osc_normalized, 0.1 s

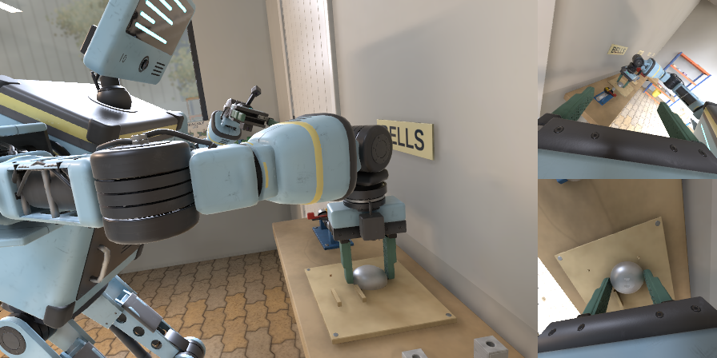R 622 -185 24, 0 0 -100, 99 13 0, 55. L 402 256 267, 51 -84 -18, -76 -55 35, 110. Base. Camera 558 -683 315, -16 96 -23, 98 13 -13

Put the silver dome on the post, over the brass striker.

[0.000, 0.000, 0.031, -0.001, 0.002, 0.049, 0.13, 0.000, 0.000, 0.000, 0.000, 0.000, 0.000, -1.00, 0.000, 0.000, 0.000]
